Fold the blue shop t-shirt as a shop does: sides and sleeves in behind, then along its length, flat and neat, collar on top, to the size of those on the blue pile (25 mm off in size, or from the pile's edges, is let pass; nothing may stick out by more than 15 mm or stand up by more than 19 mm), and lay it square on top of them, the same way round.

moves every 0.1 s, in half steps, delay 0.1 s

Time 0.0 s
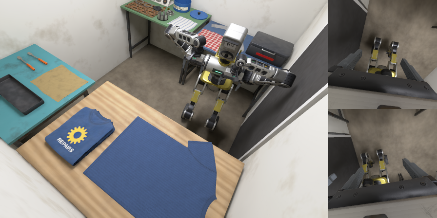C553 R566696481500600500410500543110e528663538 L628708457500600500410500543110e696665437

hold
B501500498
B502500491
B504500482
B507500473
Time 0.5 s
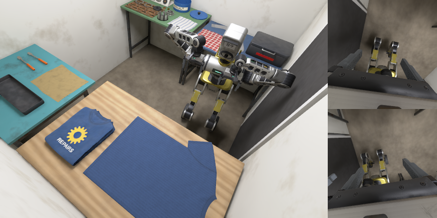C553 R565696481500600500410500545110e528663539 L626708457500600500410500545110e695665436

B509500465
B511499457
R499500502 L498500500 B513499450
B515499443
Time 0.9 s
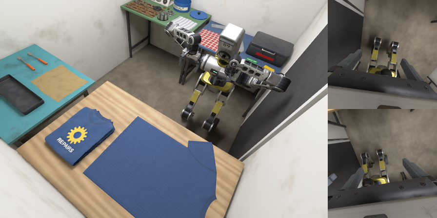C553 R557696488500600500417500556110e529663550 L614708455500600500417500556110e678665424

B516499437
B518499432
B519499427
B520499423
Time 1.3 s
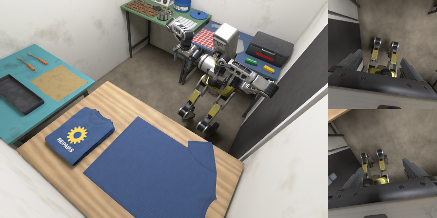C553 R548696497500600500428500570110e531663562 L599708455500600500428500570110e660665415

B520499421
B520498419
B521498418
B521498419
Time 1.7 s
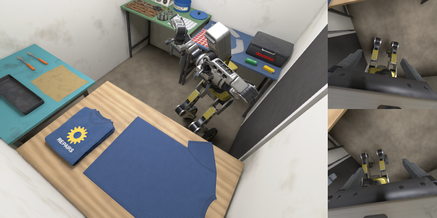C553 R539696512500600500447500585110e537663579 L578708459500600500447500585110e628665405

R500500500 B521499420
B520499422
B519499425
B518499429
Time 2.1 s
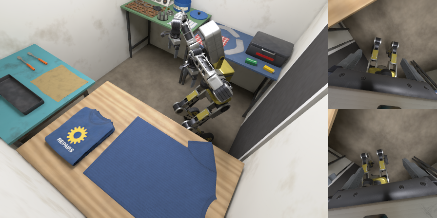C553 R533696531500600500472500596110e551663597 L556708469500600500472500596110e586665404

B517499434
B515499440
B514499447
B512499454
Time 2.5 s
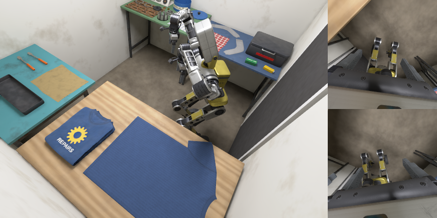C553 R532696543500600500489500599110e560663604 L545708478500600500489500599110e566665408

R500500498 B510499461
B508500469
B505500478
B503500487
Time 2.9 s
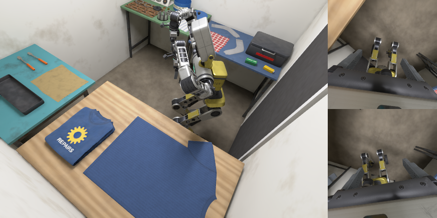C553 R532696551500600500500500600110e568663609 L538708485500600500500500600110e550665414

R500500500 L501500498
B502500505
B504500515
B508500525
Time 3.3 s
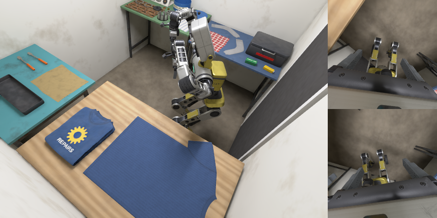C553 R532696551500600500500500600110e568663610 L537708485500600500500500600110e547665415

R500500498 B511501534
B513501542
B515501551
B518501558
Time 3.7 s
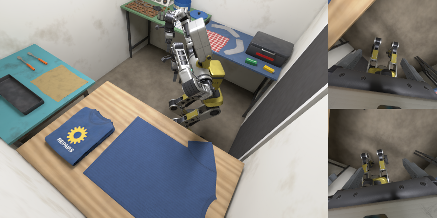C553 R521696540500600500487500599110e548663603 L535708476500600500487500599110e555665407

R498500499 B520501565
L500500498 B521501570
B522501575
B523502578
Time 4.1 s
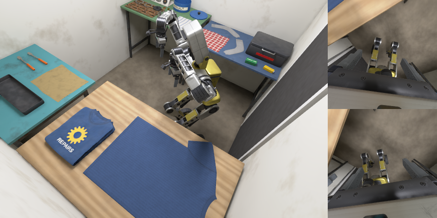C553 R507696524500600500469500595110e527663593 L533708463500600500469500595110e563665401

B524502580
B524502580
B524502580
B523502578
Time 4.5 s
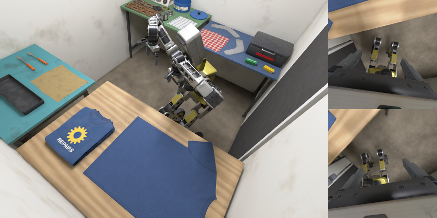C553 R496696499500600500447500585110e498663571 L535708446500600500447500585110e579665393

B522501575
B521501571
B520501566
B518501560
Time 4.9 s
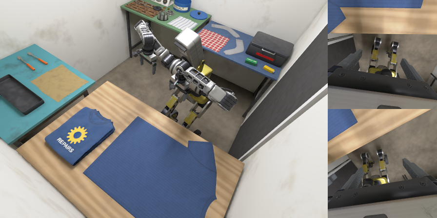C553 R490696474500600500429500571110e476663544 L541708431500600500429500571110e596665389

B516501552
R500500502 B513501544
B510500536
B508500527
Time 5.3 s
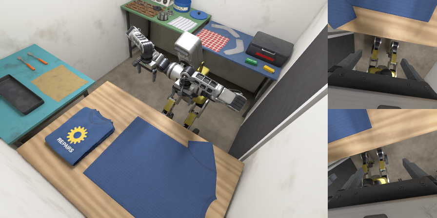C553 R490696455500600500419500558110e463663518 L547708421500600500419500558110e610665389

L499500502 B505500517
R499500502
hold
hold
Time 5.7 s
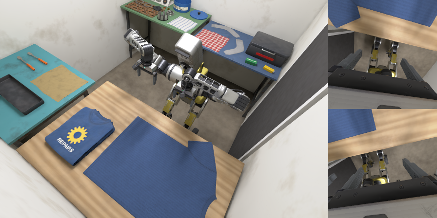C553 R490696452500600500417500556110e461663514 L548708420500600500417500556110e612665389

hold
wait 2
R500496500 L500496500
R500486500e500486500 L500486500e500486500
R500470500e500468500 L500470500e500468500
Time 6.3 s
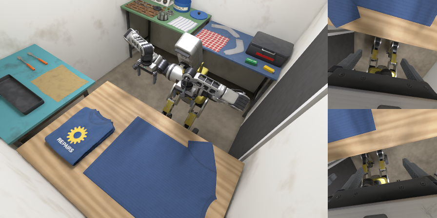C553 R490696452500600500417500556110e462663515 L548708420500600500417500556110e612665389

R500456500e500458500 L500456500e500458500
R500448500e501456498 L500448500e500456502
R500450500e501456498 L500450500e499456502
R500458500e500458500 L500456500e500458500
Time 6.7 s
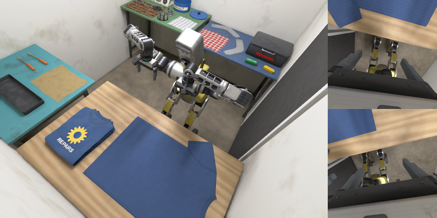C553 R490687452500600500417500556110e462655514 L548698420500600500417500556110e612657390

R500462500e500458500 L500462500e500460500
R500460500e500460500 L500460500e500460500
R500460500e500460500 L500462500e500460500
R500470500e498462500 L500470500e501462498
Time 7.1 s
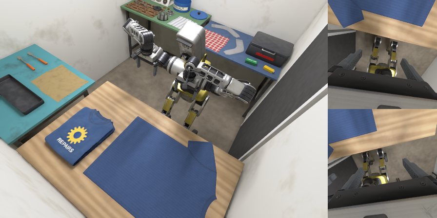C553 R490678452500600500417500556110e462646514 L548689420500600500417500556110e612648390

Re497476503 Le501476496
L500498500
hold
R500498500
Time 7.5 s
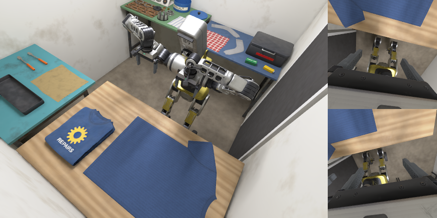C553 R490674452500600500417500556110e461641515 L548686420500600500417500556110e612643389

hold
R500500498500502500495 L502500500500502500495
R496508491500512500500 L511510487500512500500
R491518482500524500495 L522522474500524500495
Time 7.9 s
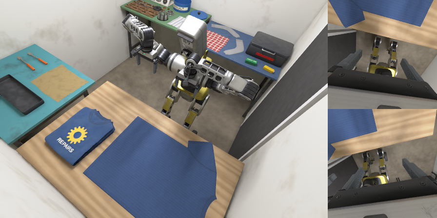C553 R490674452500600500417500556105e461640515 L548685420500600500417500556105e612643389

R489522474500528500500 L527528468500530500500
R487522474500530500495 L529528466500530500495
R488522476500530500500 L529526468500530500500
R488522476500530500495e505494488 L529526468500530500495
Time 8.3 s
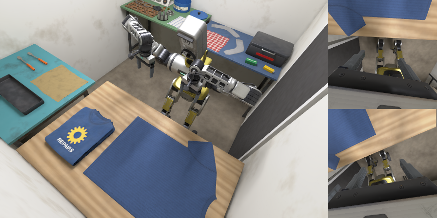C553 R488679446500600500432500573095e461640511 L554692413500600500432500574095e620652383

R487522474500530500500 L527528467500530500500
R487522474498532500495 L527528467500530500495
R487524474500530500500 L529526468500530498500
R488522476500530500495 L529526468500530498495
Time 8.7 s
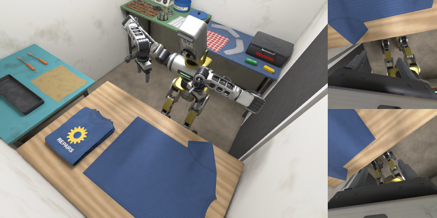C553 R485683441500600500449500586085e462639509 L560697407499600500449499586085e626658381

R488522476500530500500e491510480 L527528468500530500500
R487522474498530500495e484516477 L529528466498530500495
R487522474500530500500e490510478 L529526466498530500500
R488522476500530500495 L527526468500530500495
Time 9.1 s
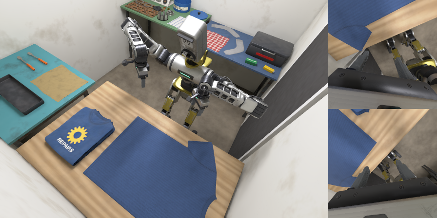C553 R483688436500600500469500595075e460641504 L566703400500600500470500595075e633666380

R488522476500530502500 L527528468500530500500
R488522476500530500495 L529528468500530500495
R488522476498530500500 L529526466500530500500
R487524474498530500495 L527526467500530500495
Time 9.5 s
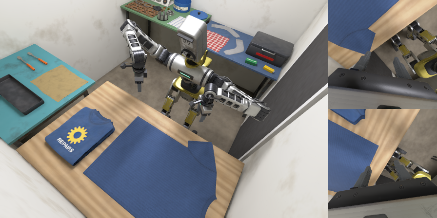C553 R480694430500600500495500600065e461641499 L574710392500600501495499600065e643676382

R487524474500530500500 L527526468500530500500
R488522476500530500495 L529528468498532499495
R488522476500530500500 L529528468498532499500
R488522476500530500495e494512477 L527526468500530500495
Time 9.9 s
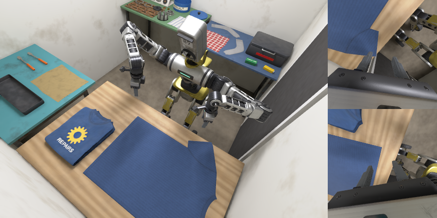C553 R478698425500600500515500599055e461642495 L579715386500600500516500599055e648680384

R487522474500530500500e494514477 L527528467500530500500
R488522476500530500500 L527526468500528500500
R492514485498520500500 L517516479500518500500
R499504494 L506506492
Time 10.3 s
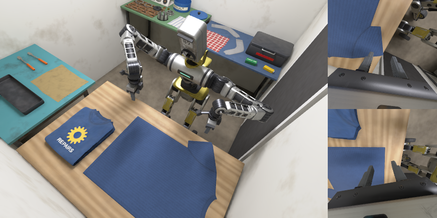C553 R475703420500600501538499593050e461644490 L585721379500600500537500593050e654685388

R500500500
hold
R500504500500500500497 L502502500500502500497
R500530500500502500497 L507518496500504500500
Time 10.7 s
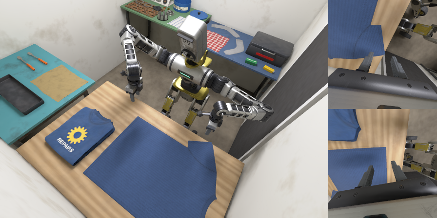C553 R475704419500600500540500591049e461644490 L586722378500600500540500592050e655685389

R502564500502506500500 L516538492500506500500
R501582498502510500500e479532483 L520548489500508500500
R501584498500510500497e471544484 L522550488498510500497
R501582498498508500500e475542484 L522550488498510500500
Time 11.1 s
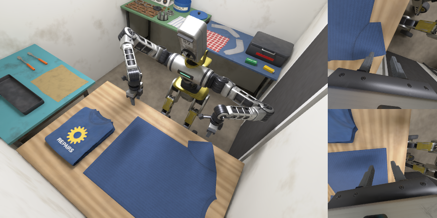C553 R475716419500600501544499590047e458648487 L589729376500600501544500590047e658688391

R501582498500508500500e483534482 L522550488500510500500
R501582498500510500500e483542480 L519550487500510500500
R501582498500510500496e481548482 L519550487500508500496
R501582498500508500500 L522550488500508500500
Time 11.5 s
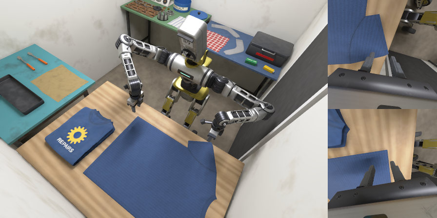C553 R476736418500600501551499586040e453660482 L594741374500600500552500586040e663691396

R501578498500508500500e489540480 L522548488500508500500
R502564500e486544487 L515544492498506500500
R500546500e490534492 L505540497
R498536500 L504536499500500500500
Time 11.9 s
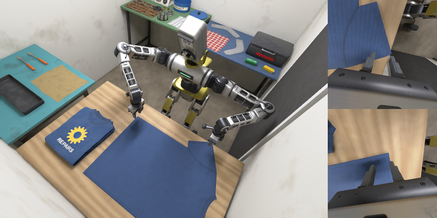C553 R476750418500600501555499584040e451667479 L598750372500600500556500583040e665692398

R500536500 L504536499
R500536500 L502536500
R500534500 L502534500
R500522500 L502522500
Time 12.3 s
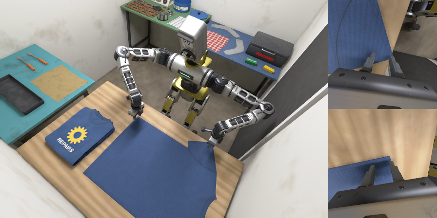C553 R476759418500600501555499584040e450672476 L599759372500600500556500583040e665693398

R500508500
hold
hold
R500504498 L500504500
R499512496 L500512498
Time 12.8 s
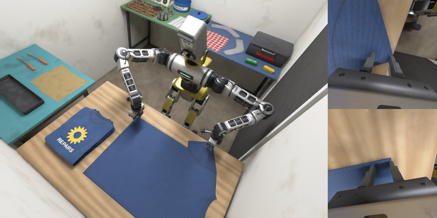C553 R476761418500600501555499584040e450673476 L599761372500600500556500583040e665693398

R499514496 L500516498
R499510496 L500512498
R500506498 L500508500
L500508500
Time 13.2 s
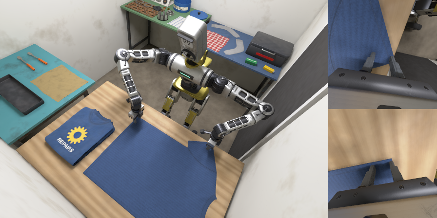C553 R476763417500600501555499584040e450674475 L599764371500600500556500583040e665693397

hold
R500504500500500500500 L500506500
hold
hold
R500504500500500500492 L500506498500500500492
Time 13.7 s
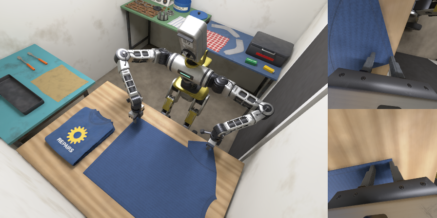C553 R476764417500600500555500584040e450674475 L599764371500600500556500583040e664693397

R498504499 L497506497
R497504497502500500490 L497506497500500500490
R497504497 L497506497
R497504497500500500496 L499506496500500500495
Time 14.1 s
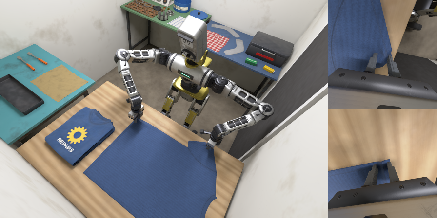C553 R475764416500600500555500584028e450674474 L598764371500600500556500583028e664693397

R497504497 L497504495
R497504497500500500494 L497506495500500500494
R495506495 L497506495
R497506497502500500496 L499506494500500500495
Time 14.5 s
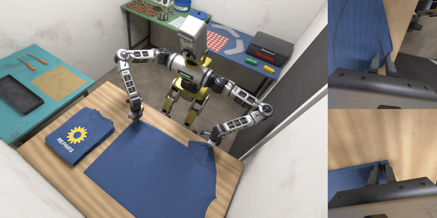C553 R475764415499600500555501584018e450674474 L598764370500600500556500583018e663693396

R497506497 L497506495
R497506497500500500495 L499504494500500500496
R497506495 L499506494
R497506497502500500497 L497506495500500498497
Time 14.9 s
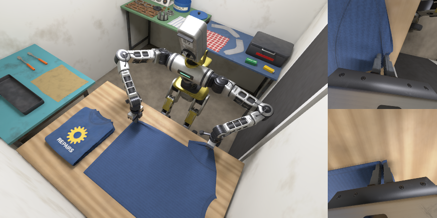C553 R474764415499600500555501584009e451675474 L597764369499600500556500583009e663693395

R495506497 L497504495
R495506497 L497504495
R495504497 L497506495
R497504497
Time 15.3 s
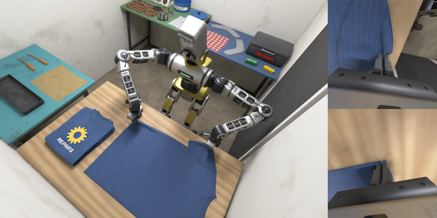C553 R474764414500600501555500584005e451675473 L597764368500600500556500583004e662693394

R500506498500502500490 L500504498
hold
R500504500500500498500 L500506498
hold
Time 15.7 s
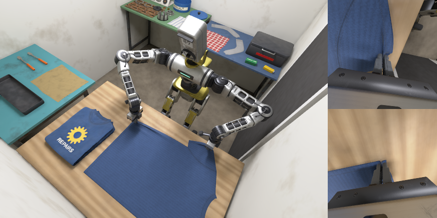C553 R473764413499600500555500583004e451675473 L596764368500600500556500583004e662693394

hold
R497498495 L493490489
R494490491 L487472481
R491484490 L484464477500498502500
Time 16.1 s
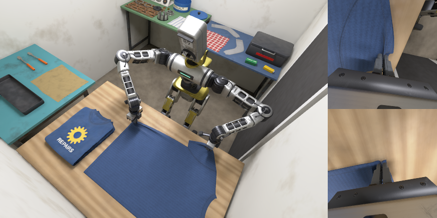C553 R473763413500600500555500583004e451675473 L596762366500600500556500583004e661693394

R491482490 L484462479
R493482489 L484464479500500500500
R493484489 L484464477
R493484489 L484464479
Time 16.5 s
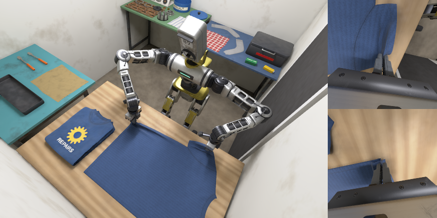C553 R471759410500600500555500583004e451674473 L592754362500600500555500583004e659692391

R494486491 L484464477
R492486492 L484468477
R491486490 L484468479
R493486489 L484468479
